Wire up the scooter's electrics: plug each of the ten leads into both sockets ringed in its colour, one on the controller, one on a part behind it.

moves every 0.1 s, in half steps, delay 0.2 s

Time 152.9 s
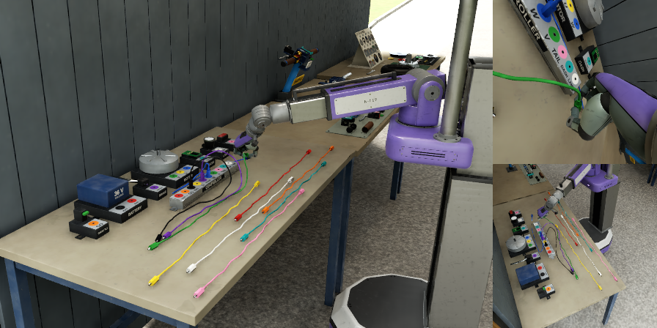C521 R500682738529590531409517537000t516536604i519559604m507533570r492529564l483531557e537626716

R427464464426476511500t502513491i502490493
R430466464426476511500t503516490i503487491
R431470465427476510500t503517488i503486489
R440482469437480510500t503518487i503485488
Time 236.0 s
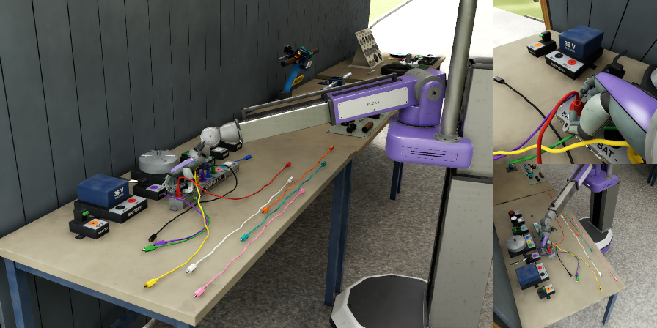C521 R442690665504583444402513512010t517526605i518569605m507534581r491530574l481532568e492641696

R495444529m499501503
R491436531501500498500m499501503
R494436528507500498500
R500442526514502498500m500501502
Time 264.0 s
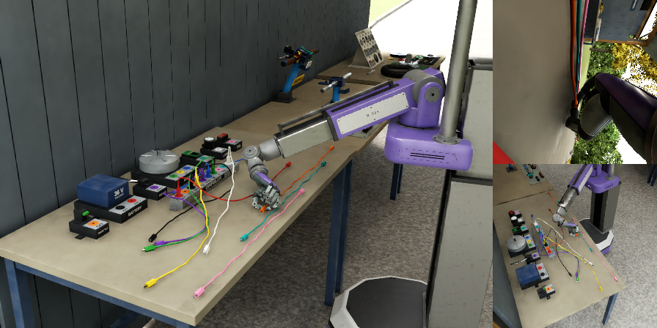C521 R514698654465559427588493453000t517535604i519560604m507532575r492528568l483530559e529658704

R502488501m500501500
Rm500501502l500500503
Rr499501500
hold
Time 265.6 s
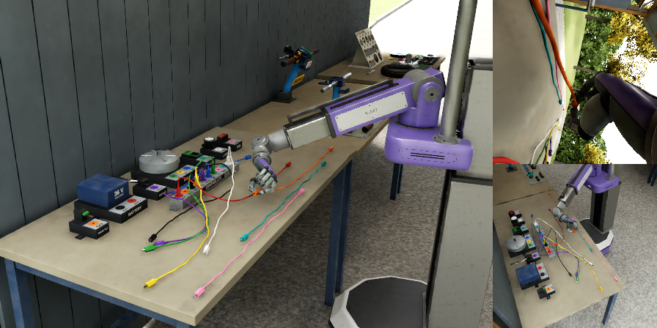C521 R506683656442546433569484429000t517535605i520559604m507533570r492529565l483531557e537651710

R449468517470576497500t503519487i500484489
R447468520470576492500t504520484i502482487
R446468521471572485500
R447468520471570478500
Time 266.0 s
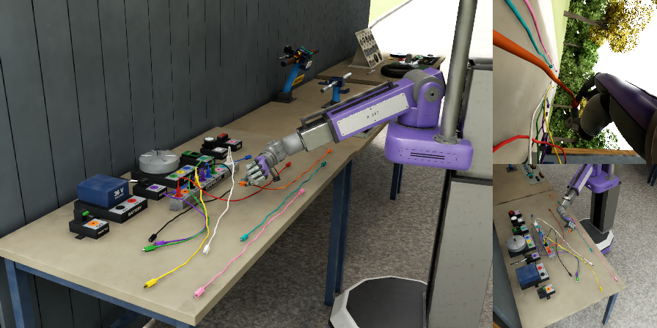C521 R495676660416537461526466410000t516536605i520559604m507533570r492529565l483531557e550653708

R447472520471566472500t503520484
R445474519469560468500
R445476519467556464500
R445478519465552460500
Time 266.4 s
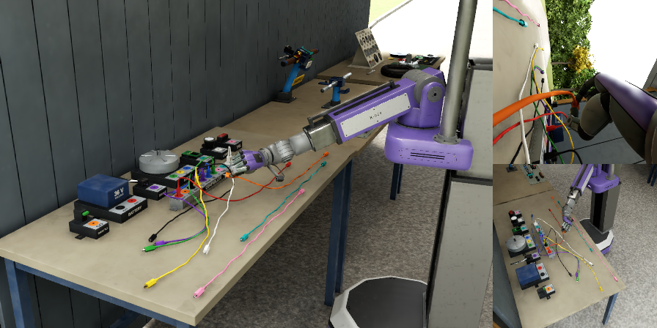C521 R483671665413549495475448418000t517536605i520559604m507533570r492529565l483531557e555649698

R451480515466544459500
R459484511470532464500
R465486513474524468500
R462486516471522465500
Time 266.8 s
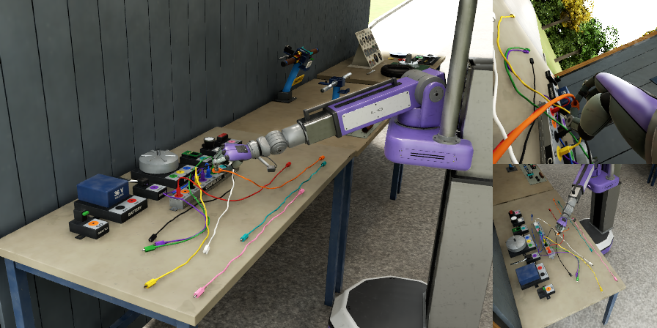C521 R472669668431572508436445446000t517536605i520559604m507533570r492529565l483531557e548640689

R455486519463524456500t503520483i503482489m500500499
R447488520455524447500i503483490
R443488519450520444500i503482488
R444490517448512443500t502520482
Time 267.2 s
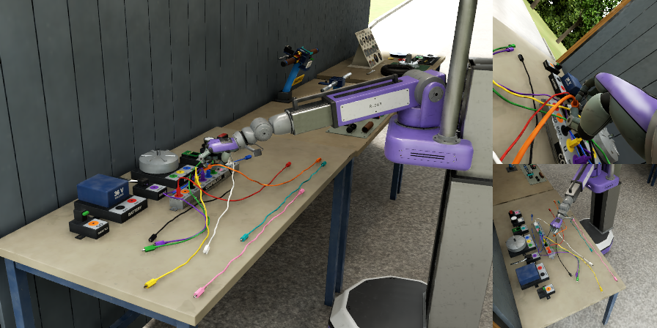C521 R464667670456590498414458470000t517536605i519559604m507533570r492529565l483531557e536630688

R449492517450506447500
R456496514454500452500
R462496514457496457500
R467502513461494465500t502518484i503484490
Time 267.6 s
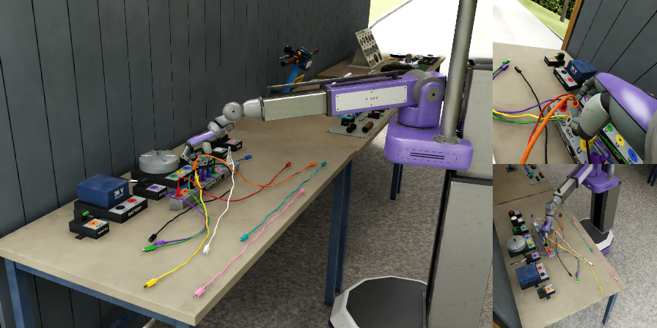C521 R454666672494594467401489487000t517536605i519559604m507533570r492529565l483531557e512621697

R474512510468492473500t501517485i502485491r500500498
R481528508476492482500i503485491
R488546506484494488500t501513488i502489494l500500499
R495554504490498493500t501510491i501492497
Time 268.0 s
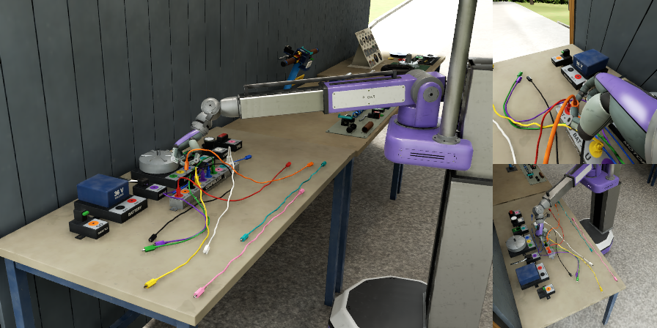C521 R448668673518582445402510482000t517536605i520559604m507533570r492529564l483531557e493622709

R499556502495500496500
R502546501498500499500t502509494i500488493l501500501
R503534502i501487492
R503518502
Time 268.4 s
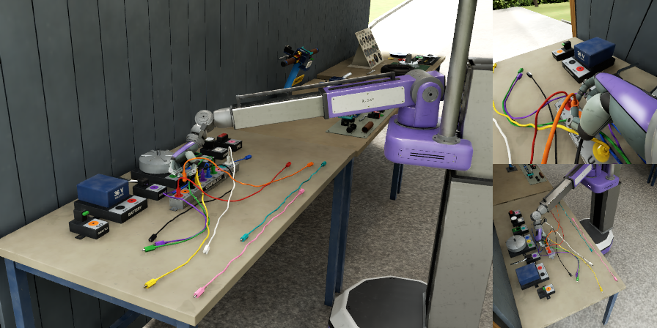C521 R447679673523577441403514480000t517536605i520560605m507533570r493529563l483531556e487633713

Rt501511493
R502502501t501514491i500487491
Rt501516490i500485490
Rt502518488i502484488
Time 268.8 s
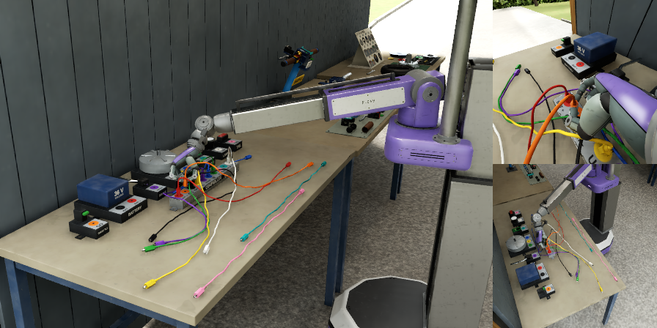C521 R447683673523577441403514480000t518535605i522558604m507533570r493529563l483531556e487638713

Rt502520486i503482487
Rt502522484i504481485
hold
hold
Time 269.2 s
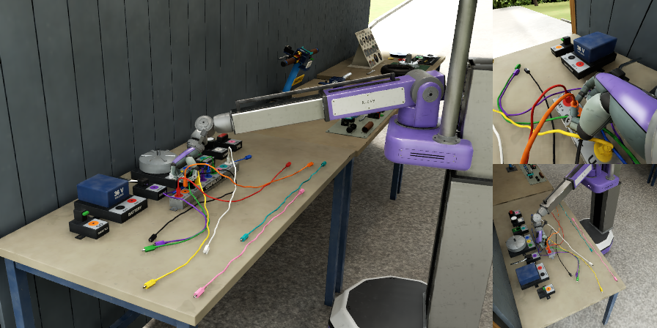C521 R447683673523577441403514480000t518535605i519558603m507533570r493529563l483531556e487638713

R500498503
R500502503500500497500
R500506503
R499510504
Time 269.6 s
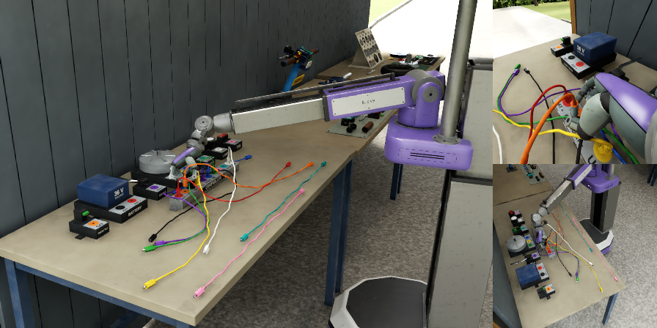C521 R447683674523577441403514480000t518535605i519558603m507533570r493529563l483531556e487638713

R500512503
R502512504
R503508502
R503506502
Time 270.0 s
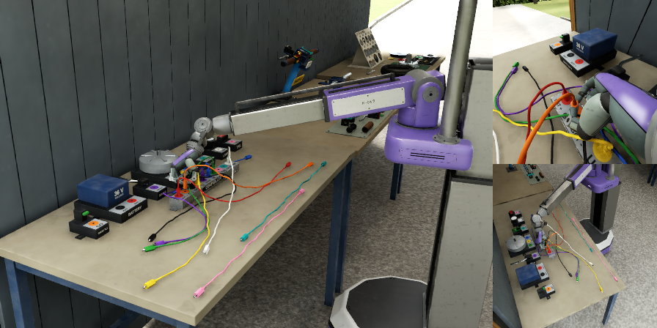C521 R447686674524577441403515480000t519535605i519558603m507533570r493529563l483531556e486640713

R500504503
R498502503
R497504500
R498504499
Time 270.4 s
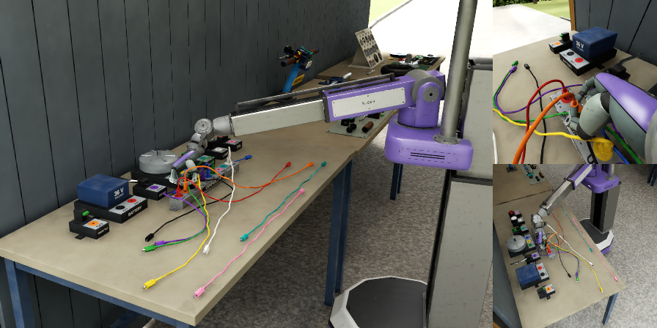C521 R447687674524577441403515480000t519535605i519558603m507533570r493529563l483531556e486641713

R500504497
R501506498
hold
hold
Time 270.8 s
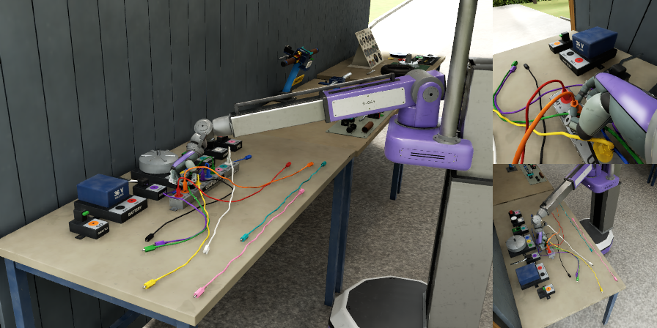C521 R447687674524577441403515480000t519535605i519557603m507533570r493529563l483531556e486641713

hold
R502510501t502527478i505477481
R502516501t503529476i506476479
R502520501t502529476
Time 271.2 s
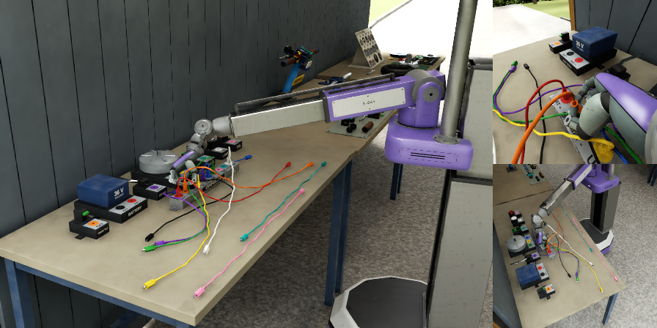C521 R447687674524577441403515480000t520535605i520557603m507533570r493529563l483531556e486641713

R503524500
R504526498
R505526496
hold
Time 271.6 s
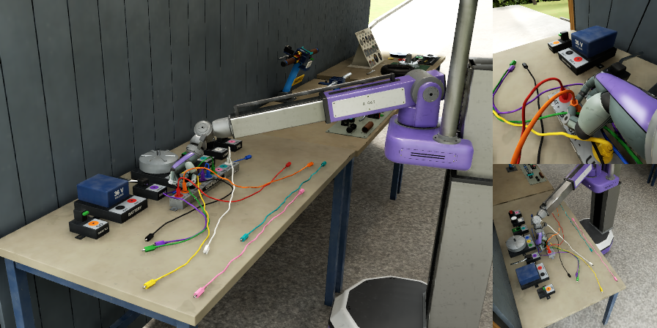C521 R446689674524577441403515480000t523535605i519557601m507533570r493529563l483531556e485643713

hold
hold
R504510498
R503502500
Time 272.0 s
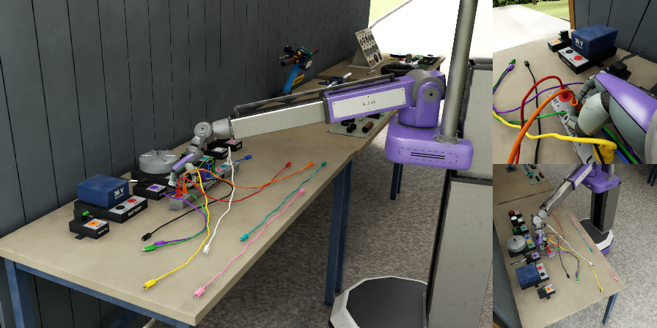C521 R446690674523577441403515480000t523536605i519557601m507533570r493529563l483531556e485644713

R503494500500500500500
R502488501
R502488501
hold
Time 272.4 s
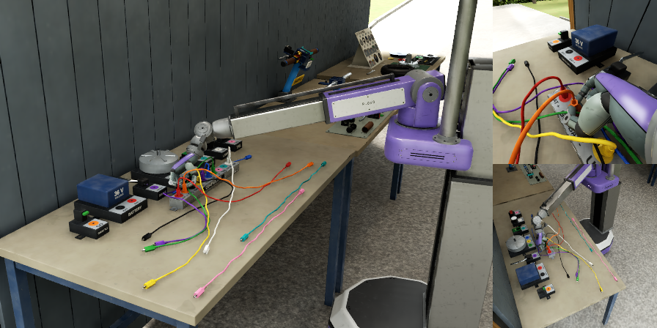C521 R446689674523578442403515481000t522536605i519557602m507533570r493529563l483531556e486643713

hold
hold
R502500501t502526478i506478482m500500502r499500501l500500502
R502506501500500500500t499515489i502489492m500500506r499500504l500500505
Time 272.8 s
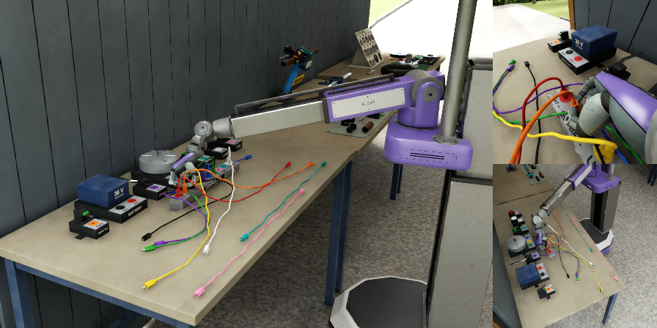C521 R446689674523578441403515481000t520536606i519558603m507533570r493529563l483531556e486642713

R502508501t496498497i499505501m500502509r499501510l500501511
R502504501t496491500i498511503m500502509l500501509
R500498503t495489501i496512503m500502509
R500490510t497491501m499503508r500501503
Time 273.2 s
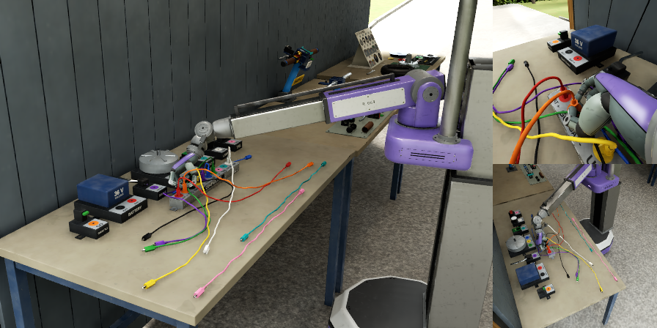C521 R446689674523578442403515481000t520534604i520560603m507534576r492529571l483531563e486643713

R498478519t498495498i499502500m499502506r500501503l500501502
R499466527499498502500m500501503r500501503l500501502
R500458526499496504500m500500502l500501504
R505456519500490510500t499501499
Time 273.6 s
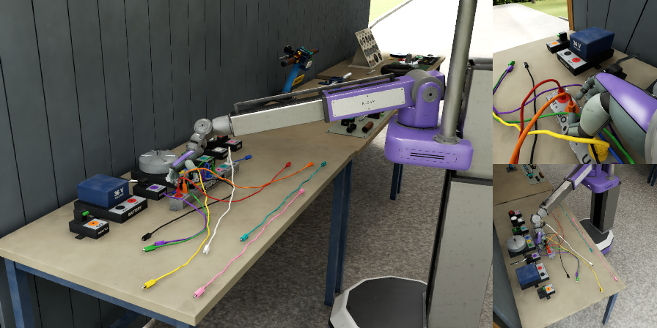C521 R446686677523578442403515481015t517523604i517570606m506536586r492530576l482532567e486641714

R513464503501484518500
R523474487502478524500t499502500
R531488466501470531500t500502500
R539496446501462541500t501502501
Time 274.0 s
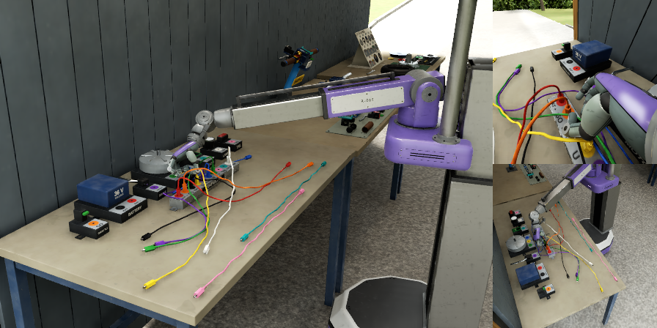C521 R447679679520580444404505473013t516524603i517570605m506536587r492531578l482532570e487635718

R546498434502454550500
R553498427503450555500
R556500424503448558500
R557500423503446558500
